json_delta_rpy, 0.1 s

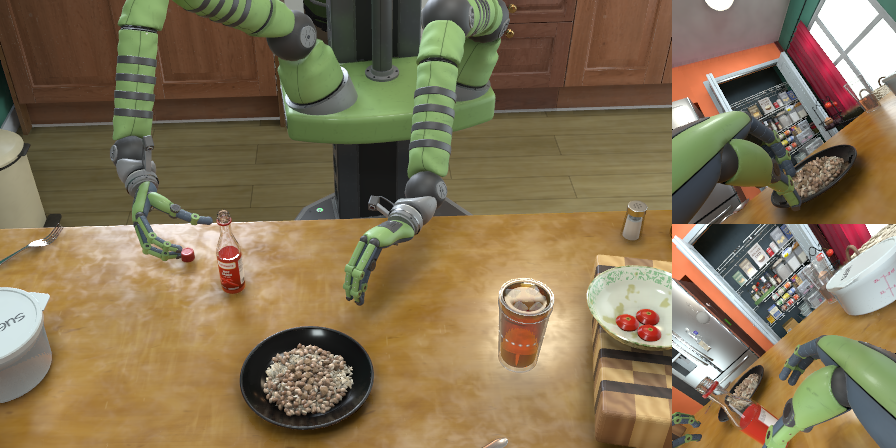R 655 -490 97, 55 78 -31, 81 -58 -1, 86, tips 15 -9 143, 23 91 144, 6 92 143. L 854 -198 78, 57 -44 -69, -55 43 -72, 17, tips 15 -25 147, 23 -57 143, 6 -57 143. Camera 1958 -346 1139, -77 8 -63, 13 99 -3

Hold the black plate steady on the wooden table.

{"right": {"position": {"x": 4.5, "y": 6.8, "z": -4.2}}, "left": {"position": {"x": 2.5, "y": -2.8, "z": -4.6}}}
